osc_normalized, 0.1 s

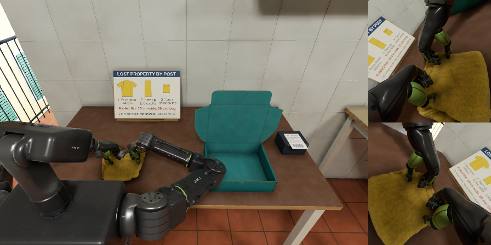R 449 -57 827, 3 3 -100, 77 64 4, 22, tips 15 29 125, 21 66 125, 4 65 125, -12 66 122, -28 68 109. L 447 46 826, 3 -2 -100, -76 65 -3, 23, tips 15 -28 125, 21 -66 125, 4 -65 125, -13 -66 122, -28 -68 109. Base. Camera -243 -308 1572, 80 1 -60, 1 -100 -1

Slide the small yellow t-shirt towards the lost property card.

[0.000, 0.000, 0.000, 0.000, 0.000, 0.000, 0.54, 0.000, 0.000, 0.000, 0.000, 0.000, 0.000, 0.000, 0.000, 0.000, 0.000, 0.000, 0.000, 0.000, 0.000, 0.000, 0.000, 0.000, -0.004, 0.000, 0.000, 0.000, 0.52, 0.000, 0.000, 0.000, 0.000, 0.000, 0.000, 0.000, 0.000, 0.000, 0.000, 0.000, 0.000, 0.000, 0.000, 0.000, 0.000, 0.000, 0.000]
